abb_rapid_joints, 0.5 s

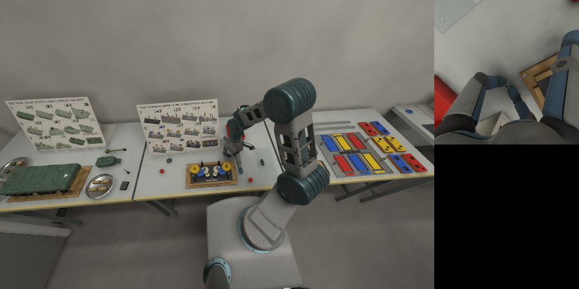R joints 50 -80 30 122 0 28 -75, 453 38 17, 0 0 -100, -26 97 0, 10, tips 0 -14 157, 124 0 138, 0 15 157, -124 0 138. Torso joints 573. Base. Camera 12 158 755, 58 -4 -82, -7 -100 0
MoveAbsJ [49.9,-79.8,30.1,121.5,-0.1,28.3,-74.9], vmax, fine, tool0;
g_MoveTo 10.5;
Set_thumb [0.0,-14.2,157.0];
Set_index [124.1,0.0,138.1];
Set_middle [0.0,15.3,157.1];
Set_ring [-123.7,0.0,138.4];
Set_torso [572.9];
Set_base [0.0,0.0,0.0];

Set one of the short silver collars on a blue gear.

MoveAbsJ [49.9,-79.7,30.3,121.4,-0.2,28.2,-74.9], vmax, fine, tool0;
g_MoveTo 0.0;
Set_thumb [0.0,-9.0,154.7];
Set_index [120.1,0.0,141.1];
Set_middle [0.0,6.9,153.8];
Set_ring [-119.8,0.0,141.4];
